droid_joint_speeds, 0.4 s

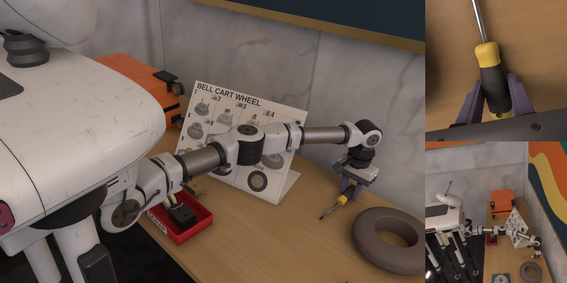R joints 4 87 92 35 90 86 148, 899 -256 16, 0 0 -100, 11 99 0, 33. Torso joints 565. Base. Camera 7 -482 745, 62 56 -55, 67 -74 0

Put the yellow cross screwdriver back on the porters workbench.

[-0.02, 0.00, 0.00, 0.04, 0.00, -0.01, -0.01, 0.46, 0.000, 0.000, 0.000, 0.000]
